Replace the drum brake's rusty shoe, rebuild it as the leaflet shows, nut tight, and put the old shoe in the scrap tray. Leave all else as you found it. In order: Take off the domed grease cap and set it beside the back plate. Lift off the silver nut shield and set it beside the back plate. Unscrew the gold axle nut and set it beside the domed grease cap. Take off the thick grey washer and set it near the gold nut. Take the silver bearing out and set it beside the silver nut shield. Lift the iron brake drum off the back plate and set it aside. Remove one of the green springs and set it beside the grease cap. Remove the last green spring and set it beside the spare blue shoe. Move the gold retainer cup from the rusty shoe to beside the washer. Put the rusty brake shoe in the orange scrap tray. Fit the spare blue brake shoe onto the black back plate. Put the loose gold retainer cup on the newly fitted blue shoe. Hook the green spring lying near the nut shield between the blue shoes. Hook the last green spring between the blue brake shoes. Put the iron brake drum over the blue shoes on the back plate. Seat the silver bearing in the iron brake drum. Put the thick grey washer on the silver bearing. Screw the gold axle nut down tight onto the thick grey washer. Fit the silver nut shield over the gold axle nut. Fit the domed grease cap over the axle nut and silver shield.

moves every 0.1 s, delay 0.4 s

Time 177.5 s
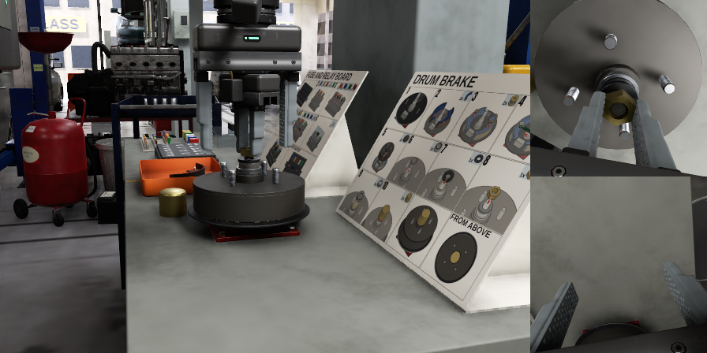C512 R493525394500600500403500474080e488432338 L491539467500600500555500416026e461435510

L500500500500566500500e500500501
L500500500500565500500e500500501
L500500500500567500500e500500501
L500500501500566500500e500500501
L500500501500566500500e500500500
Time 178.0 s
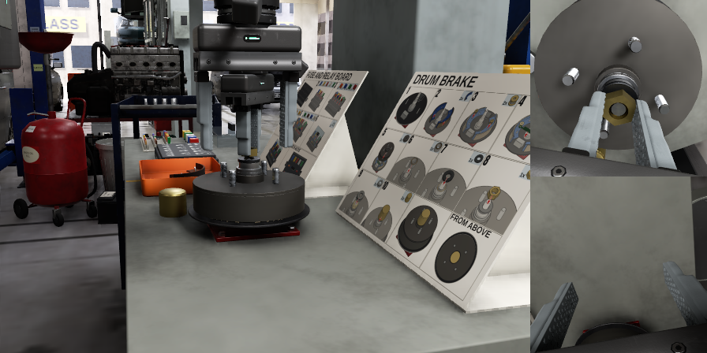C512 R493525394500600500403500474080e488432338 L491539467500600500449500414026e460433508

L500500501500566500500e500500501
L500500500500567500500
L500500500500564500500
L500500500500550500500
L500500500500533500500
